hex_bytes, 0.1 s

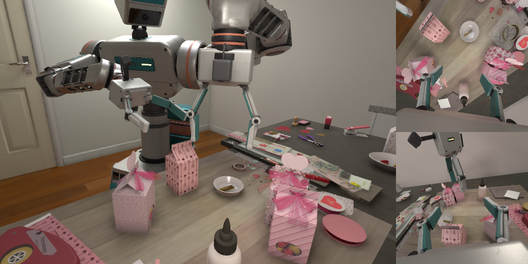R -76 158 529, 73 35 -58, -62 0 -78, 118. L 55 169 437, 0 100 -1, 96 0 -29, 106. Camera 1133, 1 33 94, 100 -3 0

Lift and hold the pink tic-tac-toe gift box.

7B77FB8238008008002DC89290580D8017FF86A443
